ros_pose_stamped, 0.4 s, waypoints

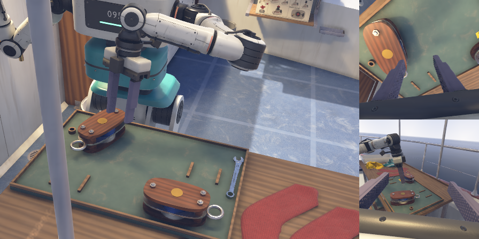R 252 -279 333, 60 80 -7, 79 -60 -7, 128. L 434 131 143, 22 -5 -98, 44 89 6, 60. Base. Camera 1278 471 770, -80 -17 -58, -26 96 8
right_pose: {position: {x: 0.2523, y: -0.2791, z: 0.3325}, orientation: {x: -0.666, y: -0.303, z: -0.599, w: 0.327}}
right_gripper: {position: 0.1280}
left_pose: {position: {x: 0.4343, y: 0.1312, z: 0.1426}, orientation: {x: 0.230, y: 0.967, z: 0.002, w: 0.111}}
left_gripper: {position: 0.0603}
base: {forward: 0.0000, left: 0.0000, turn_left: 0.000}

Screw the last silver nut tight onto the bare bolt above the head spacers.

right_pose: {position: {x: 0.2524, y: -0.2793, z: 0.3323}, orientation: {x: -0.666, y: -0.302, z: -0.598, w: 0.327}}
left_pose: {position: {x: 0.4301, y: 0.1667, z: 0.1504}, orientation: {x: 0.171, y: 0.975, z: -0.003, w: 0.143}}
